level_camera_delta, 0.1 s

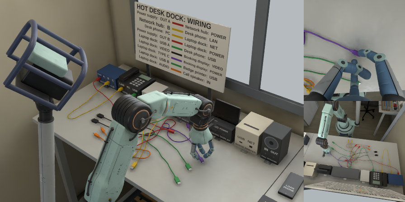R 128 1149 1207, 1 100 -1, 26 -1 -97, 28, tips 0 28 102, 16 10 147, -17 9 146. Base. Camera 1179, -4 58 81, 100 7 0

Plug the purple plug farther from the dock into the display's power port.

R501503504500497500501t500500499i500500500m500500500 B500500500
